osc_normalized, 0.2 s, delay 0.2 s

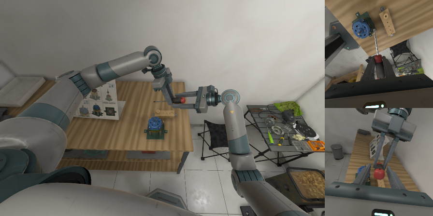R 592 80 1141, 8 90 -42, 99 -1 15, 60. L 596 107 1131, -3 -38 -93, 100 -8 0, 28. Base. Head 16 51. Camera 130 22 1644, 61 18 -78, 28 -96 0

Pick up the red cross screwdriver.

[0.000, -0.002, 0.000, 0.000, 0.000, 0.000, 1.00, 0.000, 0.000, 0.000, 0.000, 0.000, 0.000, 1.00, 0.000, 0.000, 0.000, 0.000, 0.000]
